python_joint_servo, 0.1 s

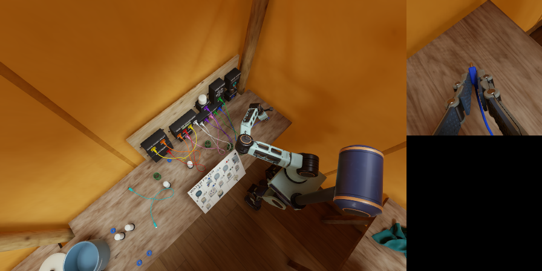R joints -31 87 -72 102 61 51 59, 432 -281 77, -24 -50 -83, -91 41 1, 12. Torso joints 419. Base. Camera 200 582 1453, 32 -25 -91, -68 -73 -3
arm.servo_j([-0.548, 1.527, -1.257, 1.780, 1.064, 0.889, 1.024])
arm.gripper.move(0.012)
torso.move(0.419)
base.move(0.000, 0.000, 0.000)

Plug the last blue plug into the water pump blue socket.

arm.servo_j([-0.557, 1.435, -1.177, 1.847, 1.153, 0.650, 0.653])
arm.gripper.move(0.000)
